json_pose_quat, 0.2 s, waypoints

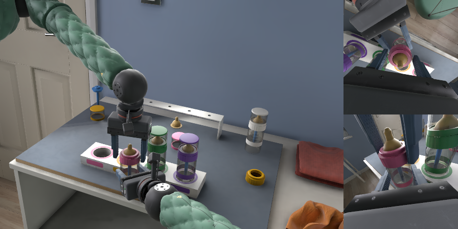R 573 0 74, 27 94 -22, 96 -27 0, 54. L 572 1 128, 0 0 -100, -58 81 0, 68. Base. Camera 63 -633 675, 65 61 -45, 71 -70 6
{"right": {"position": [0.573, 0.000, 0.074], "rotation": [0.378, -0.624, -0.469, -0.498], "gripper": 0.054}, "left": {"position": [0.572, 0.001, 0.128], "rotation": [0.002, 0.305, -0.952, 0.000], "gripper": 0.068}, "base": [0.000, 0.000, 0.000]}

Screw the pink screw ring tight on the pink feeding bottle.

{"right": {"rotation": [0.378, -0.625, -0.469, -0.497], "gripper": 0.044}, "left": {"position": [0.573, 0.001, 0.129], "rotation": [0.002, 0.500, -0.866, 0.000]}}
